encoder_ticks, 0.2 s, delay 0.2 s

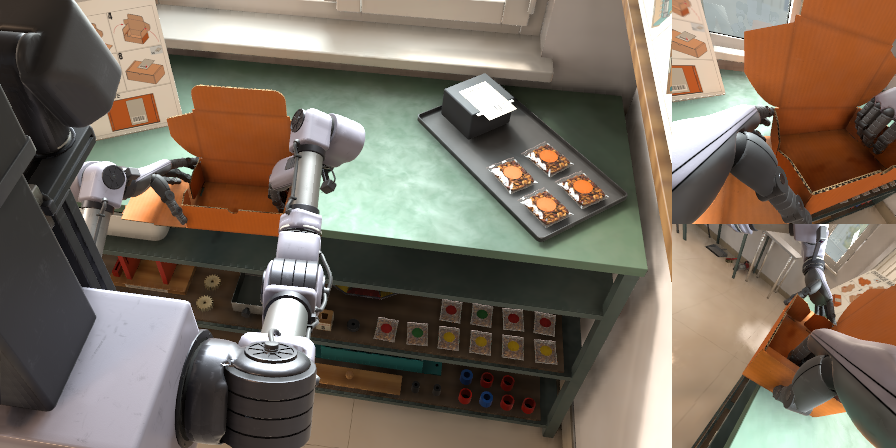R joints 50 -7 60 33 -103 -75, 624 -103 828, 0 0 -100, 1 100 0, 3, tips 15 37 123, 21 55 125, 5 56 124, -12 58 120, -31 61 109. L joints 25 -3 92 33 -74 21, 622 106 835, -1 -72 -70, -100 -1 2, 96, tips 12 15 121, 30 -137 104, 5 -135 115, -16 -109 120, -42 -111 97. Torso joints 357. Base. Camera -281 -364 1866, 64 12 -76, 16 -99 -2
2614,1968,2729,2425,872,1200,3,15,37,123,21,55,125,5,56,124,-12,58,120,-31,61,109,2329,2014,3100,2426,1203,2283,96,12,15,121,30,-137,104,5,-135,115,-16,-109,120,-42,-111,97,357,0,0,2048

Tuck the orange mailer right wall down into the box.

2605,1967,2722,2421,886,1191,0,20,66,110,20,39,118,5,43,116,-12,56,120,-31,61,109,2330,2012,3081,2416,1180,2302,96,14,5,125,29,-130,110,5,-135,115,-16,-108,120,-41,-110,98,356,0,0,2048
